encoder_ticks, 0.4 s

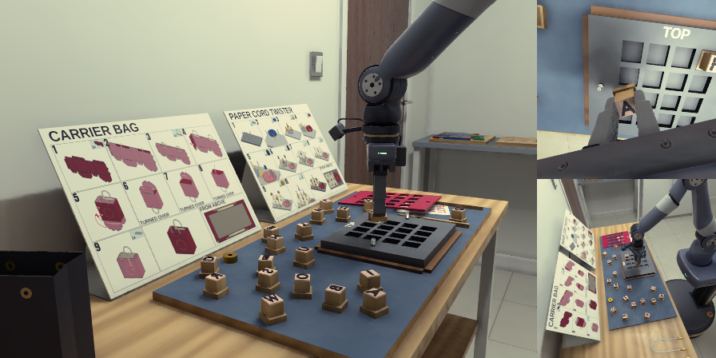R joints 7 34 100 1 46 -31, 454 -49 105, -1 1 -100, 39 -92 -1, 22. Torso joints 511. Base. Camera 154 784 337, 54 -82 -20, -84 -55 -1
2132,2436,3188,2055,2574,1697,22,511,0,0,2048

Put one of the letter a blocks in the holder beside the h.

2225,2544,3052,2046,2598,1858,0,511,0,0,2048
